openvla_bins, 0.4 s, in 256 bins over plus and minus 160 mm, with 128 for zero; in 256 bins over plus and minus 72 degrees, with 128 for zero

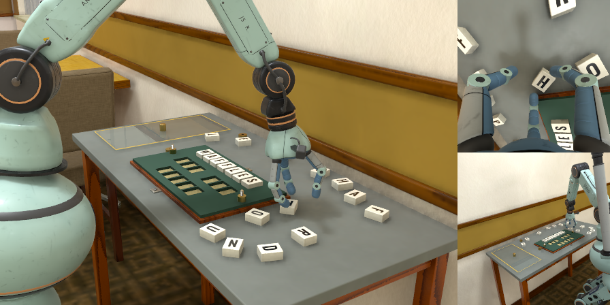R 146 87 1097, 23 94 26, -93 12 35, 61, tips 0 -38 147, 33 19 147, -33 19 147. Base. Camera 498, 0 -94 -34

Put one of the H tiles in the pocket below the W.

127 137 132 128 128 128 110 128 128 128 128 128 128 128 128 128 128 128 128
